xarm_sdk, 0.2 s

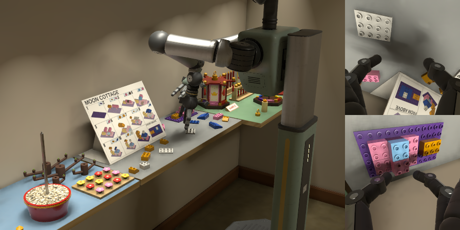R 609 -167 859, 11 41 -91, -2 91 41, 34, tips 0 -27 145, 23 99 132, 0 25 146, -23 103 129. L 409 119 847, 13 11 -98, -62 78 0, 69, tips 0 44 145, 23 -102 129, 0 -42 147, -23 -96 135. Base. Camera -749 1889 1603, 54 -78 -32, -82 -57 0
right.set_servo_cartesian([608.6, -167.4, 858.7, 155.8, 6.2, 178.5])
right.set_gripper_position(227)
right.move_thumb(0.0, -26.5, 144.9)
right.move_index(23.0, 99.2, 132.2)
right.move_middle(0.0, 24.8, 146.4)
right.move_ring(-23.0, 102.9, 128.9)
left.set_servo_cartesian([409.5, 118.7, 847.4, 179.9, 10.0, -141.6])
left.set_gripper_position(463)
left.move_thumb(0.0, 44.1, 144.6)
left.move_index(23.0, -102.5, 129.1)
left.move_middle(0.0, -42.4, 146.6)
left.move_ring(-23.0, -96.4, 134.5)
base.move(0.0, 0.0, 0.0)

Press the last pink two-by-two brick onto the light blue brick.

right.set_servo_cartesian([609.2, -174.2, 854.1, 163.3, 3.6, 178.7])
right.set_gripper_position(223)
right.move_thumb(0.0, -26.8, 144.4)
right.move_index(23.0, 101.7, 129.7)
right.move_middle(0.0, 24.7, 146.3)
right.move_ring(-23.0, 103.0, 129.3)
left.set_servo_cartesian([409.6, 118.9, 847.1, 179.9, 9.9, -141.6])
left.set_gripper_position(468)
left.move_thumb(0.0, 44.4, 144.5)
left.move_index(23.0, -102.9, 128.7)
left.move_middle(0.0, -42.7, 146.6)
left.move_ring(-23.0, -101.1, 130.1)
base.move(-0.1, -0.1, 0.0)
